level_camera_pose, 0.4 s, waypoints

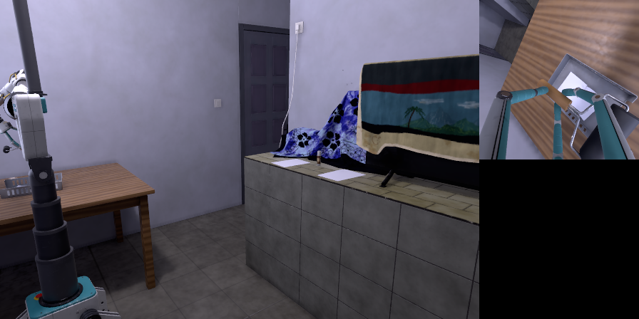R -1424 359 2034, 44 85 29, -71 53 -46, 30, tips 0 -33 200, 14 5 201, -15 5 201. Base. Camera 1403, 0 22 97, 100 2 0
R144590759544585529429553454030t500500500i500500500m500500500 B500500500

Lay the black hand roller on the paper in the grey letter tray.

R151624767547585524424553462015t500503500i480495493m520494494
